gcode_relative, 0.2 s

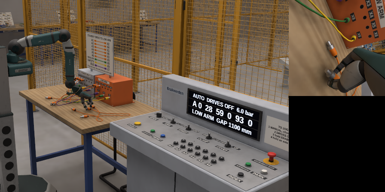R 507 -217 874, 2 -39 -92, 100 4 0, 7, tips 15 30 124, 15 61 126, 6 44 72. Base. Camera -905 -2778 1824, 58 76 -28, 80 -60 2

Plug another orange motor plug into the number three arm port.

G91 G1 X13.1 Y-13.1 Z24.9 A3.8 B-1.3 C-5.2 S0.0
M100 (thumb) -0.1 -4.4 1.9
M100 (index) -0.9 5.3 2.2
M100 (middle) 0.0 0.2 -2.4
